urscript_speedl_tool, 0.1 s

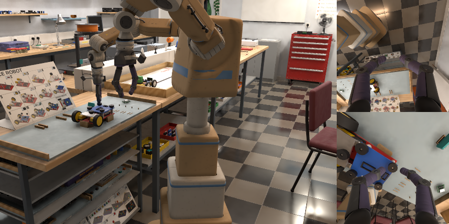R -363 489 1646, 1 100 1, -10 0 100, 33, tips 0 -25 146, 0 24 147. L -141 287 1069, 0 100 1, -57 0 -82, 31, tips 0 24 146, 0 -23 147. Base. Camera 588, 0 32 95, 100 -2 0

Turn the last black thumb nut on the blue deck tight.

speedl(in_tool([-0.002, 0.001, 0.038, 0.00, 0.00, 0.00]), a=5) # right
rq_move(188) # right
set_thumb([0.000, 0.000, 0.000]) # right
set_index([0.000, 0.000, 0.000]) # right
speedl(in_tool([0.000, 0.000, 0.000, 0.00, 0.00, 0.00]), a=5) # left
rq_move(193) # left
set_thumb([0.000, 0.000, 0.000]) # left
set_index([0.000, 0.000, 0.000]) # left
set_base([0.000, 0.000, 0.00])
